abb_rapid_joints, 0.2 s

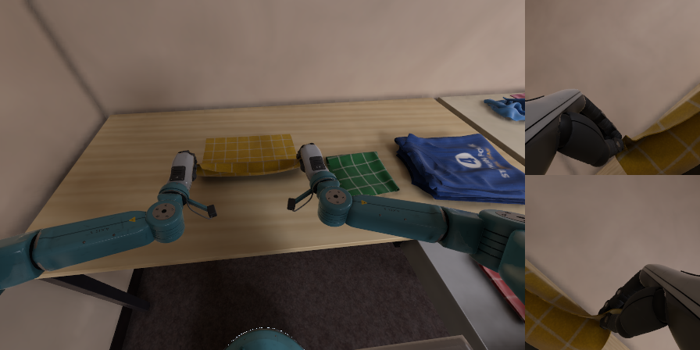R joints 54 44 -79 111 -34 -66 96, 591 -172 902, 74 0 -68, 68 0 74, 0, tips 14 42 124, 22 50 125, 4 47 125. L joints 62 41 -88 110 -32 -71 100, 590 153 903, 73 0 -68, -68 0 -73, 0, tips 15 -45 122, 17 -58 126, 4 -53 124. Torso joints 278. Base. Head -6 49. Camera 158 -8 1330, 66 -7 -75, -10 -99 0
T_ROB_R: MoveAbsJ [54.0,43.6,-79.0,110.5,-34.5,-65.9,96.2], vmax, fine, tool0;
T_ROB_R: g_MoveTo 0.0;
T_ROB_R: Set_thumb [14.1,42.5,124.2];
T_ROB_R: Set_index [22.0,49.6,125.5];
T_ROB_R: Set_middle [4.1,47.0,124.9];
T_ROB_L: MoveAbsJ [61.6,41.3,-88.5,110.2,-32.2,-71.2,99.9], vmax, fine, tool0;
T_ROB_L: g_MoveTo 0.0;
T_ROB_L: Set_thumb [14.7,-44.8,121.8];
T_ROB_L: Set_index [16.6,-58.0,125.8];
T_ROB_L: Set_middle [4.4,-52.6,123.7];
Set_torso [277.6];
Set_base [0.0,0.0,0.0];
Set_head [-5.7,48.7];

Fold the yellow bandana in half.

T_ROB_R: MoveAbsJ [50.9,44.8,-80.3,113.1,-36.7,-67.9,97.3], vmax, fine, tool0;
T_ROB_R: Set_thumb [18.7,69.3,111.4];
T_ROB_R: Set_index [18.6,29.8,115.8];
T_ROB_R: Set_middle [5.0,38.0,120.3];
T_ROB_L: MoveAbsJ [58.8,42.2,-90.4,112.4,-35.0,-73.6,101.6], vmax, fine, tool0;
T_ROB_L: Set_thumb [18.5,-64.0,112.6];
T_ROB_L: Set_index [19.3,-38.1,117.3];
T_ROB_L: Set_middle [4.7,-47.0,120.8];
Set_torso [276.4];
Set_base [-0.1,-0.1,0.0];
